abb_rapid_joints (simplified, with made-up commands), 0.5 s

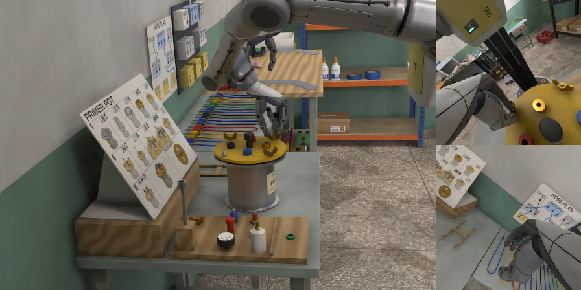R joints 71 95 -71 114 -105 52 -136, 563 -372 302, 0 0 -100, 100 1 0, 44, tips 14 20 134, 26 81 135, 7 81 136, -11 44 71. L joints 102 24 -122 78 -24 70 46, 500 -23 189, 0 0 -100, 99 14 0, 2, tips 16 -36 135, 17 -62 135, 7 -47 79, -11 -44 70. Torso joints 811. Base. Camera 365 1463 687, 18 -92 -34, -98 -17 -6
T_ROB_R: MoveAbsJ [70.8,95.0,-70.9,114.1,-104.9,52.4,-135.7], v10, fine, tool0;
T_ROB_R: g_MoveTo 44.5;
T_ROB_R: Set_thumb [13.6,20.4,134.1];
T_ROB_R: Set_index [25.7,81.1,135.2];
T_ROB_R: Set_middle [6.6,81.1,135.6];
T_ROB_R: Set_ring [-10.8,43.8,70.9];
T_ROB_L: MoveAbsJ [102.4,24.1,-122.5,77.9,-23.7,70.1,45.6], v10, fine, tool0;
T_ROB_L: g_MoveTo 2.4;
T_ROB_L: Set_thumb [16.1,-36.0,134.7];
T_ROB_L: Set_index [17.2,-61.9,134.7];
T_ROB_L: Set_middle [7.1,-47.3,78.7];
T_ROB_L: Set_ring [-10.8,-43.8,70.4];
Set_torso [811.1];
Set_base [0.0,0.0,0.0];

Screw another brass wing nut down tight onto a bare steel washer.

T_ROB_R: MoveAbsJ [70.9,95.0,-70.8,114.2,-105.0,52.6,-135.6], v10, fine, tool0;
T_ROB_R: Set_thumb [13.8,20.6,134.1];
T_ROB_R: Set_index [25.6,81.4,135.1];
T_ROB_R: Set_middle [6.6,81.2,135.6];
T_ROB_R: Set_ring [-10.8,43.7,70.6];
T_ROB_L: MoveAbsJ [102.9,20.9,-122.5,75.1,-27.7,76.0,38.0], v30, fine, tool0;
T_ROB_L: g_MoveTo 3.8;
T_ROB_L: Set_thumb [16.1,-36.9,134.6];
T_ROB_L: Set_index [17.2,-63.9,135.5];
T_ROB_L: Set_middle [7.1,-47.3,78.9];
T_ROB_L: Set_ring [-10.8,-43.8,70.5];
Set_base [-0.1,0.1,0.0];
